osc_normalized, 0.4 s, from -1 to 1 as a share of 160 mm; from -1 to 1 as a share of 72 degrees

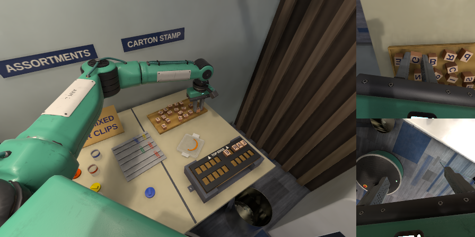R 346 -531 307, 0 0 -100, 0 -100 0, 110. L 706 152 42, 1 0 -100, -67 75 0, 21. Base. Head 22 45. Camera 130 29 560, 65 26 -71, 37 -93 0

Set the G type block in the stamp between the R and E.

[0.000, 0.000, 0.000, 0.000, 0.000, 0.000, -1.00, -0.239, -0.212, 0.303, -0.001, 0.006, -0.198, 1.00, 0.000, 0.000, 0.000, 0.000, 0.000]
